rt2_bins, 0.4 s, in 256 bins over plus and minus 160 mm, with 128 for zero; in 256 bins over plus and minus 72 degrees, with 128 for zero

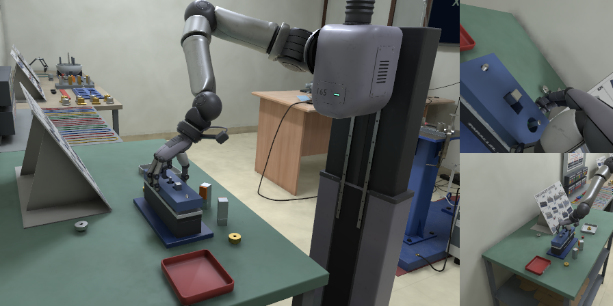R 478 -155 92, 0 0 -100, 99 -15 0, 53, tips 13 6 105, 20 72 105, 6 72 105, -8 34 49. Base. Camera 886 547 436, -61 -73 -31, -78 63 5

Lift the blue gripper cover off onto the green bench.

0 128 128 152 128 128 128 131 128 128 128 128 128 128 128 128 128 128 129 127 128 128 128
